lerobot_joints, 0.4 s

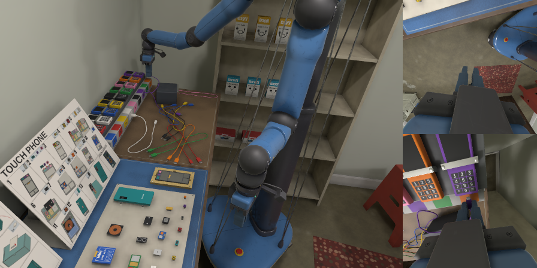R joints 51 38 47 0 -85 -29, 433 -657 93, 0 0 -100, -39 -92 0, 11. L joints 46 0 106 0 -106 -92, 324 468 112, 0 0 -100, -72 -70 0, 13. Torso joints 831. Base. Camera 649 984 792, -27 -79 -55, -96 28 8
{"right_j1.pos": 51.4, "right_j2.pos": 38.0, "right_j3.pos": 47.0, "right_j4.pos": 0.2, "right_j5.pos": -85.0, "right_j6.pos": -28.6, "right_grip.pos": 12, "left_j1.pos": 46.0, "left_j2.pos": -0.1, "left_j3.pos": 106.5, "left_j4.pos": 0.0, "left_j5.pos": -106.5, "left_j6.pos": -91.8, "left_grip.pos": 14, "t1.pos": 830.6, "forward.pos": 0.0, "left.pos": 0.0, "turn_left.pos": 0.0}

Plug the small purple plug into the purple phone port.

{"right_j1.pos": 50.8, "right_j2.pos": 41.4, "right_j3.pos": 40.7, "right_j4.pos": 0.2, "right_j5.pos": -82.1, "right_j6.pos": -28.1, "right_grip.pos": 0, "left_j1.pos": 45.8, "left_j2.pos": -0.1, "left_j3.pos": 106.5, "left_j4.pos": 0.0, "left_j5.pos": -106.5, "left_j6.pos": -91.6, "left_grip.pos": 14, "t1.pos": 830.6, "forward.pos": 0.0, "left.pos": 0.0, "turn_left.pos": 0.0}
